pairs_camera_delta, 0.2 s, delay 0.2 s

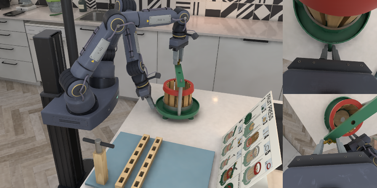R 184 -168 1417, 1 87 49, -59 40 -70, 41. L 56 58 1441, 38 81 44, -4 48 -87, 13. Base. Camera 789, -1 -87 -49

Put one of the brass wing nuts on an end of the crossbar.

R: position x=+0 y=+2 z=+1 rotation rx=+0.0 ry=+0.4 rz=+0.3 grip=+15 | L: position x=+0 y=+0 z=+0 grip=-13 | base forward=+0 left=+0 turn_left=+0.0
